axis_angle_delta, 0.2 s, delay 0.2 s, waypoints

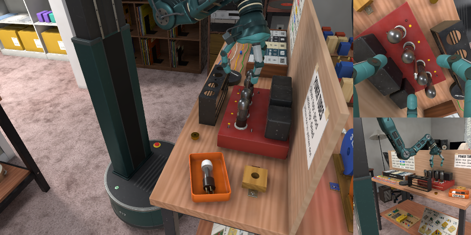R 522 -59 217, 1 1 -100, -67 74 0, 88, tips 0 -53 153, 45 26 153, -45 26 153. Camera 712 -711 558, -45 65 -61, 85 53 -6

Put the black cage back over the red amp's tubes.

position: -3.3 2.3 0.4; rotation: -0.35 0.68 0.64 0.8; gripper: 9.3; thumb: 0.0 -0.2 0.0; index: 0.2 0.2 0.0; middle: -0.2 0.1 0.0
